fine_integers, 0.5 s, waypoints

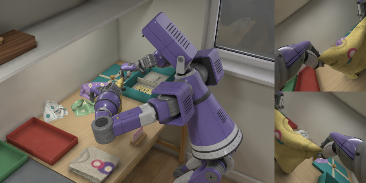R 532 -113 224, 34 9 -94, 91 23 35, 0, tips 16 39 126, 22 53 126, 3 46 125, -12 47 121. L 533 137 224, 35 -8 -93, -90 24 -36, 0, tips 15 -37 125, 21 -53 126, 4 -50 126, -13 -47 121. Base. Camera -459 1295 1281, 44 -70 -55, -85 -53 0
53228,-11329,22390,17731,22833,4179,0,1564,3899,12551,2240,5275,12640,302,4600,12521,-1249,4657,12149,53306,13697,22408,-17629,22827,-4113,0,1491,-3686,12548,2101,-5288,12638,424,-4976,12605,-1259,-4719,12129,0,0,0

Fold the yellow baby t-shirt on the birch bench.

57309,-11129,28303,17437,21575,5587,0,1907,7573,10664,1845,2973,11538,558,3666,11975,-1249,4653,12151,57437,13919,28291,-17302,21602,-5494,0,1922,-7366,10772,1888,-2888,11544,475,-3960,12020,-1259,-4712,12130,8,-5,0
